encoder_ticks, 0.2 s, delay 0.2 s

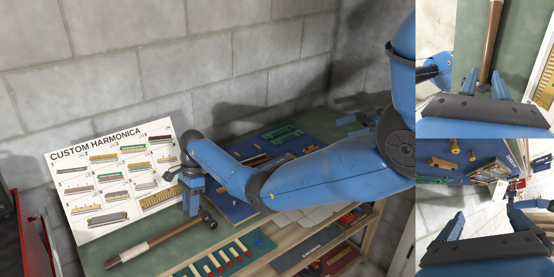R joints 42 23 72 75 -103 -88, 555 -358 167, 48 84 -27, -87 50 0, 94. L joints 3 38 55 -14 -103 -96, 611 295 65, -19 22 -96, 98 0 -19, 33. Torso joints 745. Base. Camera -57 606 757, 74 -43 -51, -53 -85 -5
2522,2307,2868,2899,878,1042,94,2082,2484,2674,1893,873,953,33,745,0,0,2048

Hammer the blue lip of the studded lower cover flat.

2522,2307,2867,2899,878,1042,94,2141,2497,2671,2001,861,921,33,745,0,0,2048
